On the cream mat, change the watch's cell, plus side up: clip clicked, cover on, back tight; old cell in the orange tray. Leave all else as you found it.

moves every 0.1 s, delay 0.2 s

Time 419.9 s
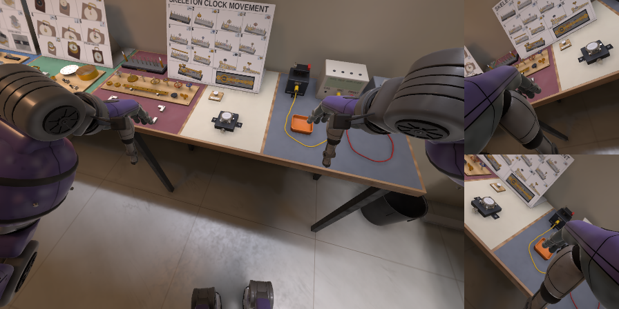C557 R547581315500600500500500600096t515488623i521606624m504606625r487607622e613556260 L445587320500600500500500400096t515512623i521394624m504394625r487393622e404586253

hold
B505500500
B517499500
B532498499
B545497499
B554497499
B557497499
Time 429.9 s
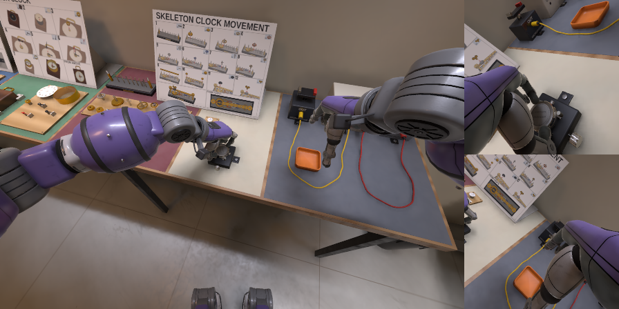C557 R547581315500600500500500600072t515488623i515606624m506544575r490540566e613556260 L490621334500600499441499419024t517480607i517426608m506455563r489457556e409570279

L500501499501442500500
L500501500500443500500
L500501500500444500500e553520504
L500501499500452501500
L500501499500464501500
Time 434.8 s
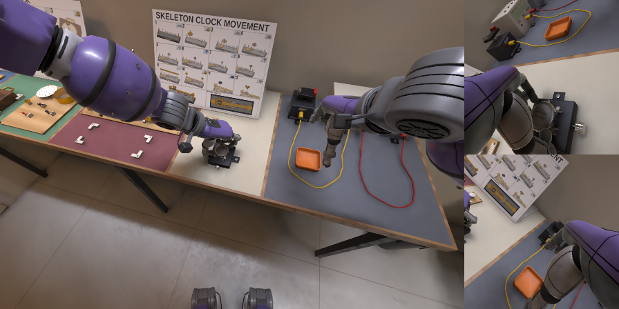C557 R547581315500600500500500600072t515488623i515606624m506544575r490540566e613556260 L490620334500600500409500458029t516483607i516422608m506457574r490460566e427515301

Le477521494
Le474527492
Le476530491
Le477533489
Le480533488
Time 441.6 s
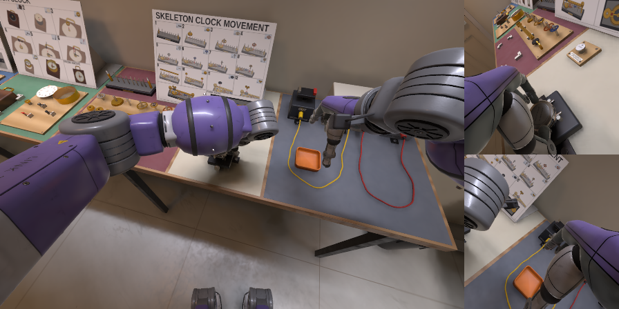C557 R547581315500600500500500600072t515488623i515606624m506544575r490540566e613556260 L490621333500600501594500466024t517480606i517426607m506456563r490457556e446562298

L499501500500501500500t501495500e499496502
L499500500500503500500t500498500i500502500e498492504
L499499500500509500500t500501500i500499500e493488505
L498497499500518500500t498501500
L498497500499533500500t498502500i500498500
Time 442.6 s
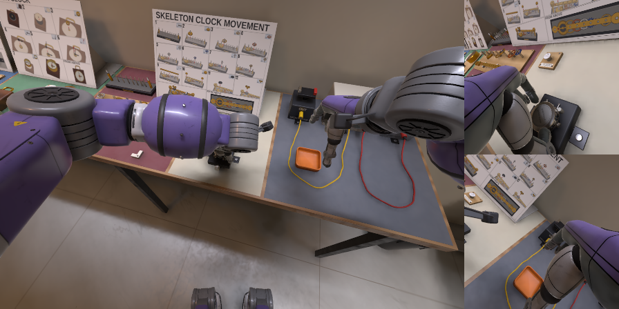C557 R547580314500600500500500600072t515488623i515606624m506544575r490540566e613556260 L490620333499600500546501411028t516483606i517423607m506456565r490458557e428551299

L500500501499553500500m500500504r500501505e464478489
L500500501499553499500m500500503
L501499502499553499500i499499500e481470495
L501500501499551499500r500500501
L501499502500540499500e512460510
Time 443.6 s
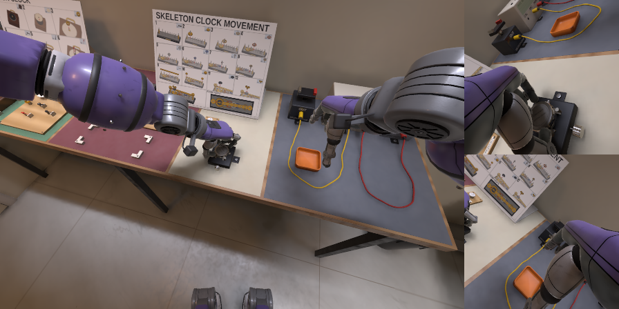C557 R547581315500600500500500600072t515488623i515606624m506544575r490540566e613556260 L491621333499600500411499454028t516483607i516422607m506457574r490460566e421521300

hold
hold
L500500500
Le499502500
Le493507498
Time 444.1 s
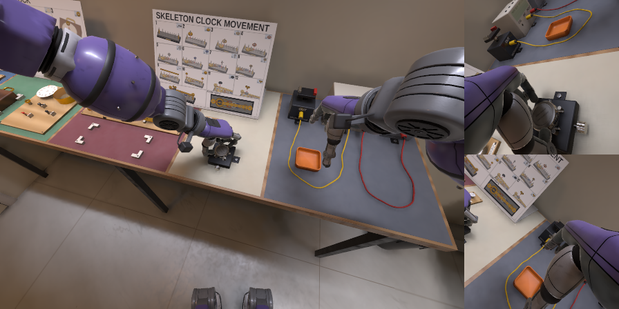C557 R547581315500600500500500600072t515488623i515606624m506544575r490540566e613556260 L490620334500600501409500458028t516483607i516422607m506457574r490460566e427516301

Le483516495
L500500499e476523493
Le474529491
Le478531491
L500501500e480532490
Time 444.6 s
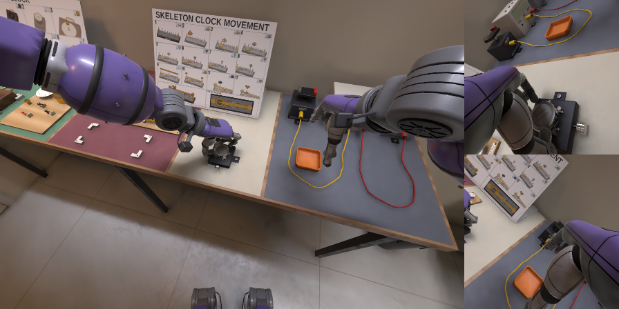C557 R547580315500600500500500600072t515488623i515606624m506544575r490540566e613556260 L491620334500600501409500458028t516483607i516422607m506457574r490459566e418524299

L500499501500500500500e483531489
Le485533488
Le488532488
Le491532487
Le493531487
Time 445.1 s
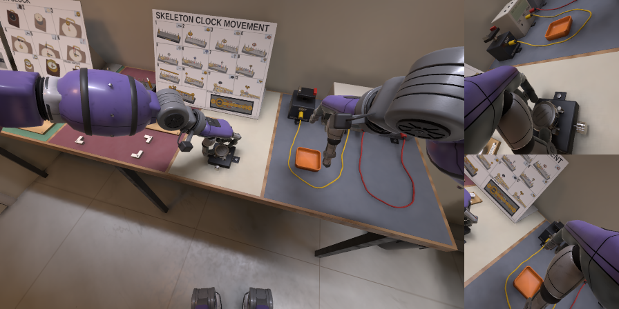C557 R547580315500600500500500600072t515488623i515606624m506544575r490540566e613556260 L490620334499600500409500458028t516483607i516422607m506457574r490459566e410538294

Le496531487
Le498531487
hold
Le500509496
hold
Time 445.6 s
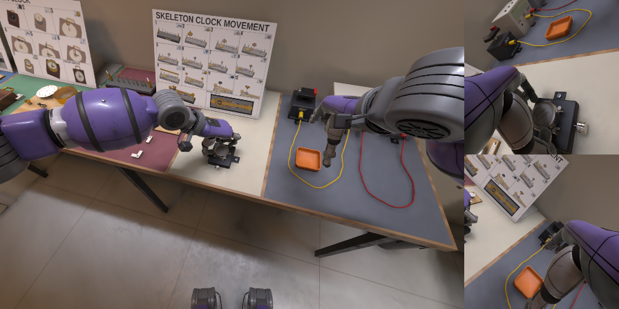C557 R547581315500600500500500600072t515488623i515606624m506544575r490540566e613556260 L490620334500600500409500458028t516483607i516422607m506457574r490459566e407554287

hold
hold
hold
L500500500500502500500
L500500500500509500500
L501500500500517500500
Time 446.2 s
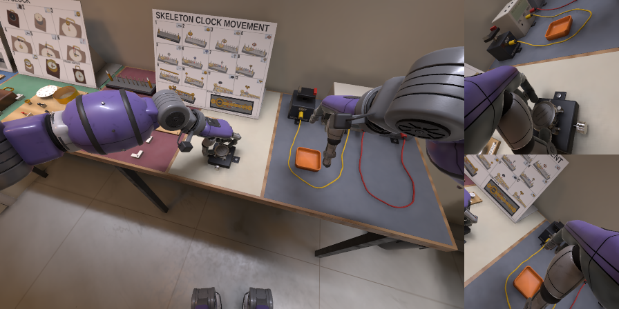C557 R547580315500600500500500600072t515488623i515606624m506544575r490540566e613556260 L490620334500600500409500458028t516483607i516422607m506457574r490459566e407556286

L501500500500523500500
L501500500500526500500
L501500500500529500500
L501500500500531500500
L501500500500535501500
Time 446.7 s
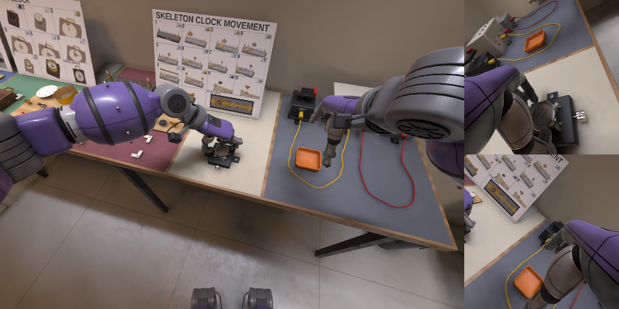C557 R547580315500600500500500600072t515488623i515606624m506544575r490540566e613556260 L491620334500600501400500494028t516483607i516422607m506457574r490459566e411556289

L501500500500540501500
L501500500500545501500e543495520
L502500499499551501500
L501500499500552501500
L501501499500552501500
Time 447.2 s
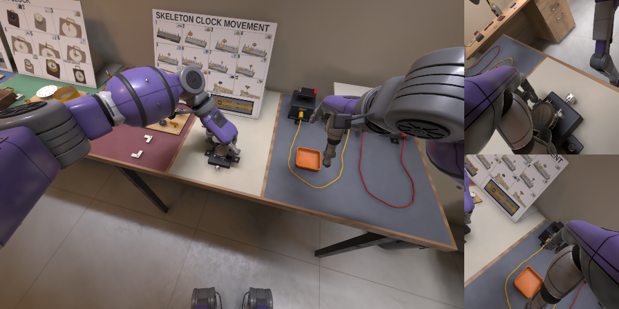C557 R547581315500600500500500600072t515488623i515606624m506544575r490540566e613556260 L491620334500600501421499562028t516483607i516422607m506457574r490459566e426557296

L500500499500552501500
L500500499500551502500e550489504
L500501500501539502500
L499503500501527502500
L499503500501514501500
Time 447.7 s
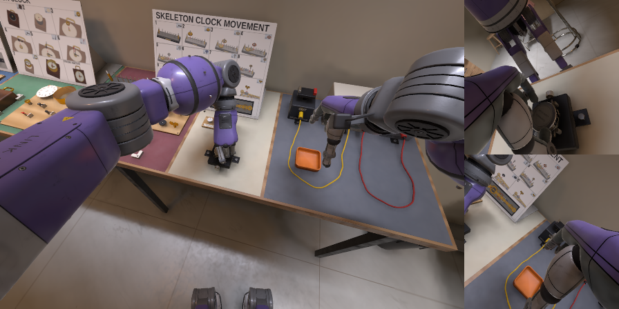C557 R547581315500600500500500600072t515488623i515606624m506544575r490540566e613556260 L492620333501600500501500600028t516483607i516422607m506457574r490459566e454553302

hold
Lt499501500
L500501500500500501500
hold
hold
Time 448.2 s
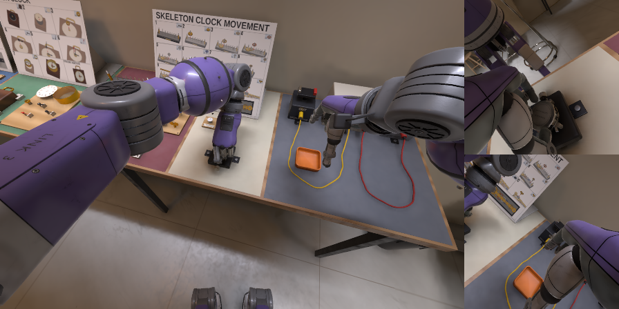C557 R547581315500600500500500600072t515488623i515606624m506544575r490540566e613556260 L492621333500600501519500598029t516484607i516422607m506457574r490459566e459552302

Lt500498500i500503500
Lt501495499i501505500
hold
Lt501501500i501505500
Lt500499500i500501500
Lt500496500i500503499m500500498r500500498
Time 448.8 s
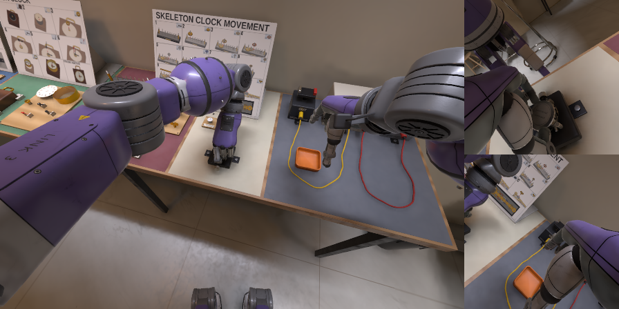C557 R547581315500600500500500600072t515488623i515606624m506544575r490540566e613556260 L492621333499600501519500598025t516481606i517426608m506457574r490459566e460552302

L499500501500498500500t500494499i500504498m500500497r500500497
L500500501500492500500m500500497
L500501501500482500500t501495499i501505499m500500497r500500497
L500501501500467499500m500500497r500500497
L499500501501454499500m500500497e455505500
L499501502501446499500m500500497r500499497
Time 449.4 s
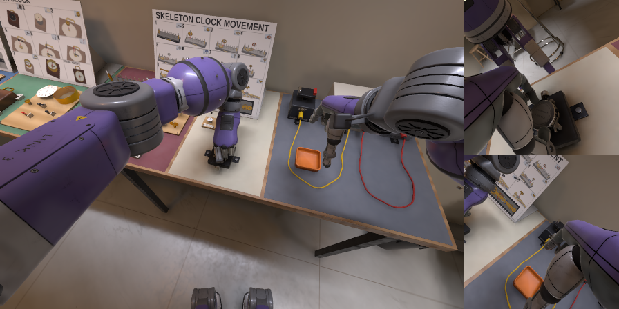C557 R547581315500600500500500600072t515488623i515606624m506544575r490540566e613556260 L491621334499600500506500600024t516481606i517427607m506457570r490459563e458553302

L498501502500446499500
L498501502500446499500m500500497r500499497e442509485
L498501502500445499500
L498500501500451499500
L498500500500455498500m500499498r500499498e459500481
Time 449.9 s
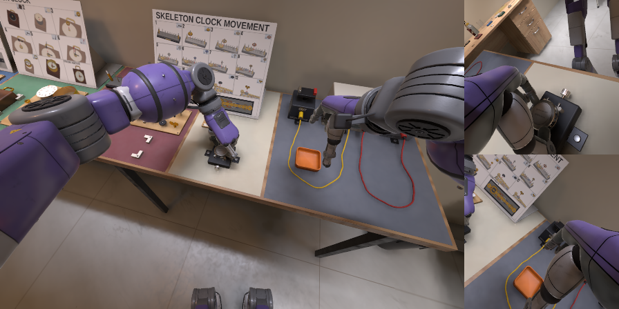C557 R547580315500600500500500600072t515488623i515606624m506544575r490540566e613556260 L491621335498600501424498565024t516480606i517426607m506457566r490458558e431556298

L498501500501462498500
L498501500501467499500
L498501500500470499500
L498501500500471499500
L499501500500471500500
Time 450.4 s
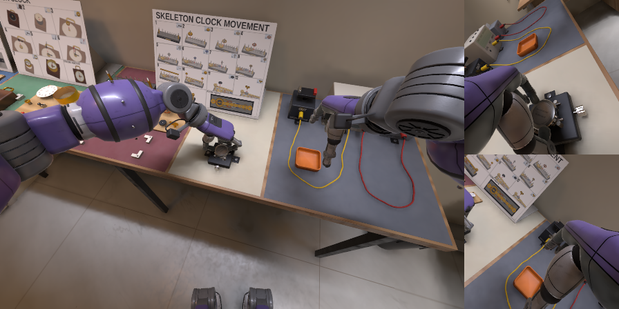C557 R547580315500600500500500600072t515488623i515606624m506544575r490540566e613556260 L490621335499600501401499488024t516480607i517426607m506456563r490457555e410556289

L499501499500471500500
L499501499500470500500
L499501499500470500500
L499501499501471500500
L499501499501470500500
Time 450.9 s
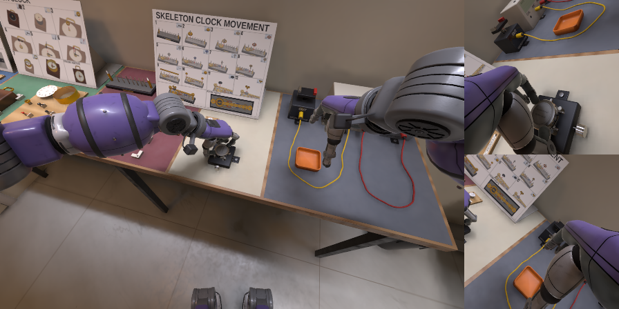C557 R547581315500600500500500600072t515488623i515606624m506544575r490540566e613556260 L490621335499600500421499439024t516480607i517426607m506456563r490457555e407558285

L499501499500467500500
L499502499500464500500e515519499
L499502499500458500500
L499501499500451500500
L500502499500447501500e543524506
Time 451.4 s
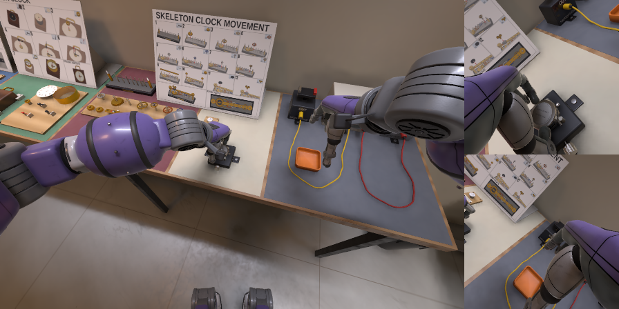C557 R547580315500600500500500600072t515488623i515606624m506544575r490540566e613556260 L490621334500600500462500408024t516480607i517427607m506456563r490457555e410566283

L500502499500446501500
L500502499500448501500
L500502498500452501500e546510507
L500502499500466501500e530495513
L500502500499484502500i500503500m500499500r500500501
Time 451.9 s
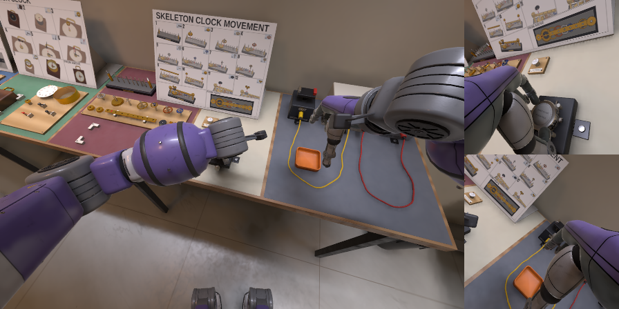C557 R547581315500600500500500600072t515488623i515606624m506544575r490540566e613556260 L489621334501600501551500414024t516481607i517427607m506456563r490457555e431578285

Lt501496499i500503499m500500501
hold
Lm500500502r500501502
Rt500506501i500495501 L499501500
Rt500511501i500489501 L499500500
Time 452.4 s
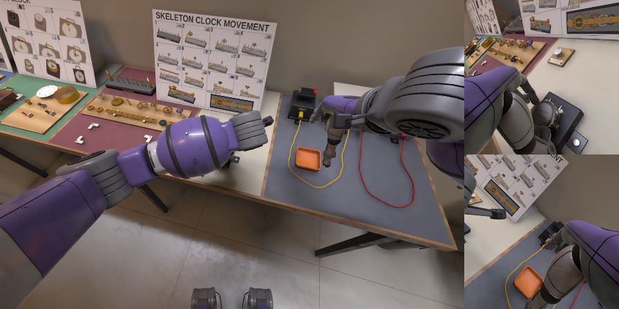C557 R547580315500600500500500600072t515488623i515606624m506544575r490540566e613556260 L490621333500600501575501434025t516481607i517427607m506456564r490457556e439577288

Rt500512501i500488501 L499499500e498495504
Rt500511499i500487495 L499497500e497491506
Rt500511494i500487487 L500494501e496488508
Rt500512485i500487483 L500492501t500495499e496485510
R500506506500504500500t501510484i501490488 L497489501499504500500t500495498i501504499m500500499r500499499e491485509
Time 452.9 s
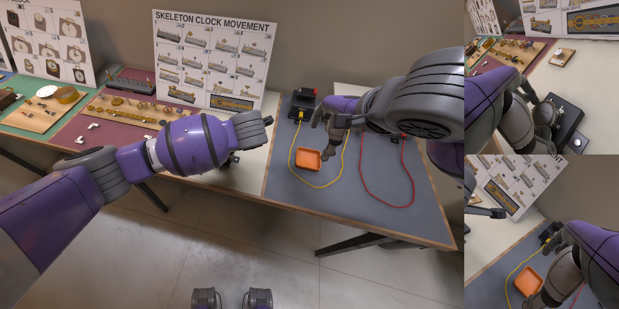C557 R547580315500600500500500600048t515503624i516587623m506544575r490540566e613556260 L490620333499600501575501434024t517481607i517427607m506455565r490458558e439575289

R500513516500509500500t501508489i501497495 L492486501500508500500t500495498i501505499e483487505
R497521524500515500500t500505495i500497499 L481487503499512500500e471487500
R493526530500519500500i500498500 L469489506499516500500
R482528528500522500500t500500499i500497499e468517531 L460490509499520500500
R469526521500523500500t500503499i501496499m500500498r500500498e462508540 L455491509500523500500i501506498m500500499r500500499
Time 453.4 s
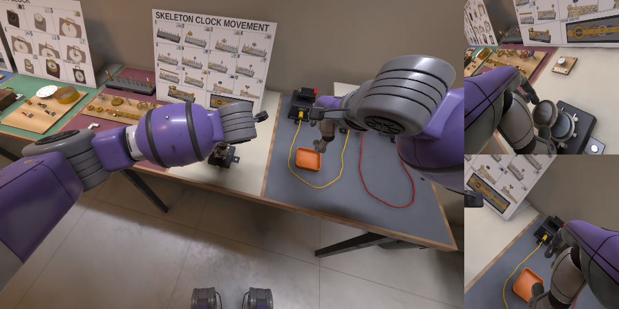C557 R546588324499600500520500598027t516518607i516575608m506544575r490540566e605563266 L482613335499600501563501422024t517480606i517426608m506455564r490457557e426567291

R459522512501523499500t500501500i500499500m500500499r500499500e455503544 L452490510500524500500
R454517505501523499500i500501501m500499500r500500501e451498544 L452491510499523499500
R451515502500523500500m500500501r500500501e450479547 L453493510499523499500
R451514501500523500500e448463547 L453495510500523500500
R453514501500523500500e444463540 L452496510500523500500
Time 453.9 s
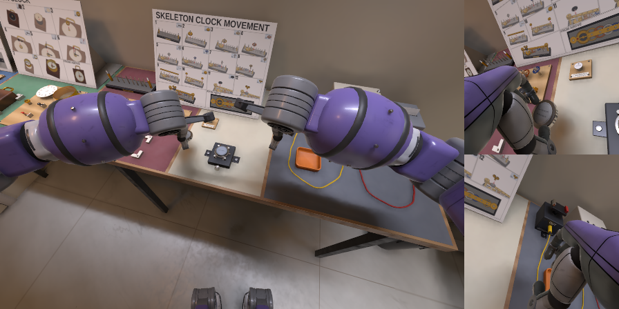C557 R528599330500600500555500584024t516519606i517573608m506543574r490540566e588565284 L460609339500600500530500404024t517480606i517426608m506455563r490457556e403557282

R454515501500523500500e440475529 L451498509500523499500
R457515501500522500500e441486518 L453498509500522499500
R460516502500520500500e444494509 L455497510500522500500
R467519504500517500500e453497503 L460497509500520500500
R474521505500515501500e460503499 L463497508500518499500
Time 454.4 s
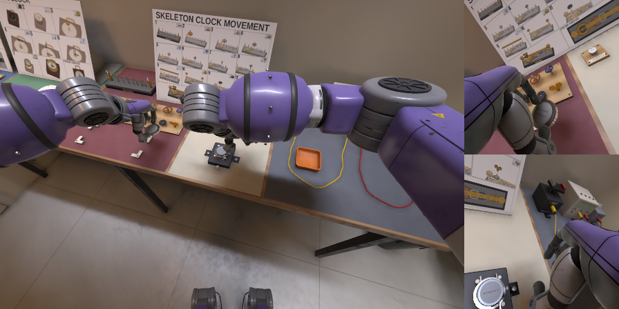C557 R503607330501600500584499555025t516519607i517574608m506544574r490540566e558551302 L435607344499600500488500401024t517480606i517426608m506455563r490457556e384545265

R480519505500512501500 L468498507500515499500
R485517504500508500500 L473498506500513500500
R491511503501504500500 L482499504500509500500
R496505501 L492499502
R500501500500500501500 L499500500
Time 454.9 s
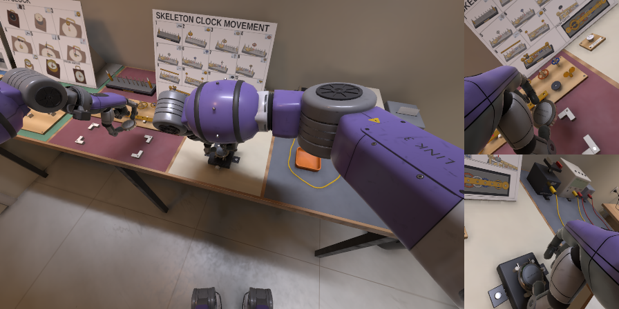C557 R492617333501600500594500535025t516519607i517574608m506544574r490540566e537553301 L418606348500600500460500408024t517480606i517426608m506455563r490457556e380541259

R500500500 L501500500500500501500
R500500500500500500500
hold
hold
R500502501
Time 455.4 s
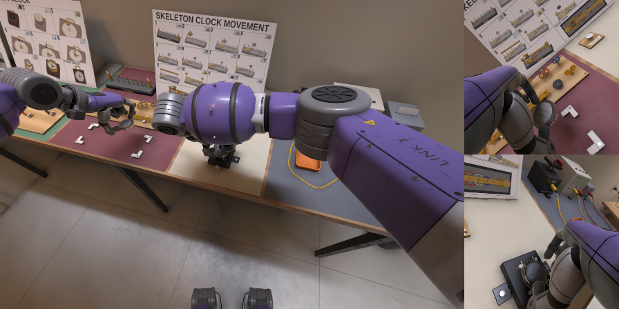C557 R491617333500600500594500534025t516519607i517574608m506544574r490540566e536553301 L417606348500600500458500409024t517480606i517426608m506455563r490457556e380540259

R500505501
R500508501
R500509500
R500508500
R500507500
